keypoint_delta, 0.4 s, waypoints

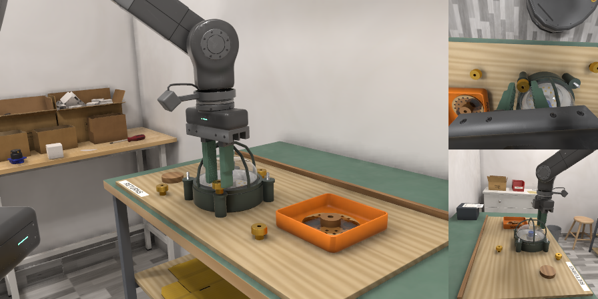R -20 219 678, 0 100 0, -66 0 75, 30. Camera 298, -1 24 97, 100 5 0

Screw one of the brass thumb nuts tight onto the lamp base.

R500498500510500498490500502
